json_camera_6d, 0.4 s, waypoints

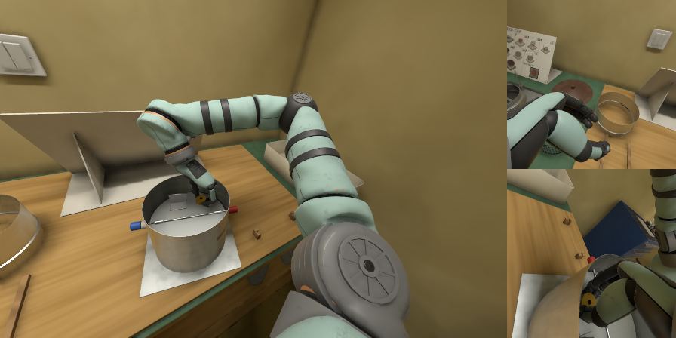R -134 76 443, -22 76 61, 88 43 -22, 16, tips 13 24 104, 18 52 105, 4 54 104. L -450 122 21, 26 18 95, 94 16 -29, 31, tips 13 -17 104, 18 -61 105, 4 -61 105. Base. Head -53 30. Camera 465, 16 -79 -59
{"right": {"position": [-0.134, 0.076, 0.443], "rotation": [0.426, -0.483, 0.765, 0.877, 0.429, -0.217], "gripper": 0.016, "thumb": [0.013, 0.024, 0.104], "index": [0.018, 0.052, 0.105], "middle": [0.004, 0.054, 0.104]}, "left": {"position": [-0.450, 0.122, 0.021], "rotation": [0.201, -0.971, 0.132, 0.944, 0.157, -0.289], "gripper": 0.031, "thumb": [0.013, -0.017, 0.104], "index": [0.018, -0.061, 0.105], "middle": [0.004, -0.061, 0.105]}, "base": [0.000, 0.000, 0.000], "head": [-0.932, 0.518]}

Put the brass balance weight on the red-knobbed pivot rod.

{"right": {"position": [-0.132, 0.078, 0.441], "rotation": [0.962, -0.007, 0.272, 0.208, 0.666, -0.716], "gripper": 0.001, "thumb": [0.015, 0.044, 0.097], "index": [0.017, 0.041, 0.101], "middle": [0.004, 0.046, 0.101]}, "left": {"position": [-0.450, 0.122, 0.021], "rotation": [0.202, -0.971, 0.132, 0.945, 0.157, -0.289], "gripper": 0.031, "thumb": [0.012, -0.017, 0.104], "index": [0.018, -0.062, 0.105], "middle": [0.004, -0.061, 0.106]}, "base": [0.000, 0.000, -0.001], "head": [-0.930, 0.518]}
